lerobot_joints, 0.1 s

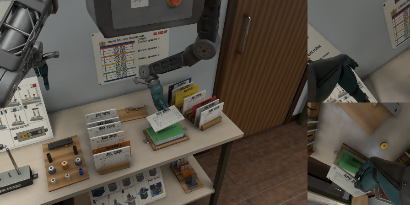R joints 2 14 -46 66 39 -105 39, 96 -134 117, -100 -3 0, 0 -16 -99, 0, tips 14 38 124, 24 54 125, 5 53 125, -10 43 56. L joints -54 35 13 134 18 -45 22, 284 347 295, 0 0 -100, -100 0 0, 96, tips 15 12 123, 21 -106 124, 4 -106 125, -13 -107 122. Torso joints 681. Base. Camera -777 295 915, 73 -31 -61, -39 -92 0
{"right_j1.pos": 1.8, "right_j2.pos": 13.7, "right_j3.pos": -46.4, "right_j4.pos": 66.0, "right_j5.pos": 38.9, "right_j6.pos": -105.4, "right_j7.pos": 38.7, "right_grip.pos": 0, "right_thumb_x.pos": 14.4, "right_thumb_y.pos": 38.3, "right_thumb_z.pos": 124.2, "right_index_x.pos": 24.4, "right_index_y.pos": 53.9, "right_index_z.pos": 125.0, "right_middle_x.pos": 4.6, "right_middle_y.pos": 53.4, "right_middle_z.pos": 125.1, "right_ring_x.pos": -10.0, "right_ring_y.pos": 43.1, "right_ring_z.pos": 56.0, "left_j1.pos": -53.8, "left_j2.pos": 34.5, "left_j3.pos": 13.3, "left_j4.pos": 134.4, "left_j5.pos": 18.2, "left_j6.pos": -45.2, "left_j7.pos": 21.7, "left_grip.pos": 100, "left_thumb_x.pos": 15.1, "left_thumb_y.pos": 12.0, "left_thumb_z.pos": 123.1, "left_index_x.pos": 21.1, "left_index_y.pos": -105.7, "left_index_z.pos": 124.2, "left_middle_x.pos": 4.0, "left_middle_y.pos": -106.2, "left_middle_z.pos": 125.3, "left_ring_x.pos": -12.5, "left_ring_y.pos": -106.9, "left_ring_z.pos": 121.5, "t1.pos": 680.7, "forward.pos": 0.0, "left.pos": 0.0, "turn_left.pos": 0.0}

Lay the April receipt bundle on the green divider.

{"right_j1.pos": 3.6, "right_j2.pos": 12.6, "right_j3.pos": -48.0, "right_j4.pos": 61.2, "right_j5.pos": 39.6, "right_j6.pos": -102.6, "right_j7.pos": 37.6, "right_grip.pos": 0, "right_thumb_x.pos": 15.6, "right_thumb_y.pos": 60.8, "right_thumb_z.pos": 115.1, "right_index_x.pos": 20.7, "right_index_y.pos": 43.6, "right_index_z.pos": 120.6, "right_middle_x.pos": 4.9, "right_middle_y.pos": 42.6, "right_middle_z.pos": 119.6, "right_ring_x.pos": -10.0, "right_ring_y.pos": 43.2, "right_ring_z.pos": 56.0, "left_j1.pos": -53.8, "left_j2.pos": 34.6, "left_j3.pos": 13.3, "left_j4.pos": 134.4, "left_j5.pos": 18.2, "left_j6.pos": -45.2, "left_j7.pos": 21.6, "left_grip.pos": 100, "left_thumb_x.pos": 15.0, "left_thumb_y.pos": 12.0, "left_thumb_z.pos": 123.1, "left_index_x.pos": 21.1, "left_index_y.pos": -105.7, "left_index_z.pos": 124.2, "left_middle_x.pos": 4.0, "left_middle_y.pos": -106.2, "left_middle_z.pos": 125.3, "left_ring_x.pos": -12.6, "left_ring_y.pos": -106.9, "left_ring_z.pos": 121.5, "t1.pos": 680.8, "forward.pos": 0.0, "left.pos": 0.1, "turn_left.pos": 0.0}
